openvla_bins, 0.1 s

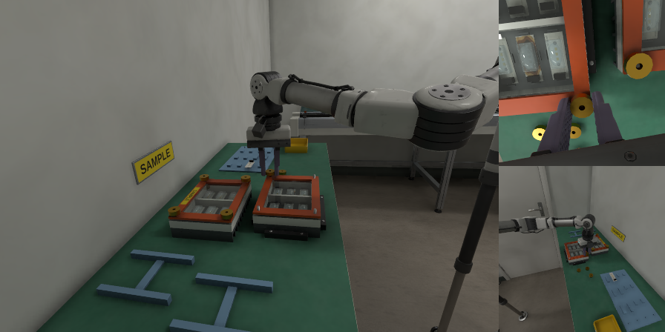R 56 13 719, 6 93 36, -99 2 11, 24. Base. Camera 346, -6 -93 -36

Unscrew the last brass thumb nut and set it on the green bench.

128 126 128 128 128 128 0 128 128 128
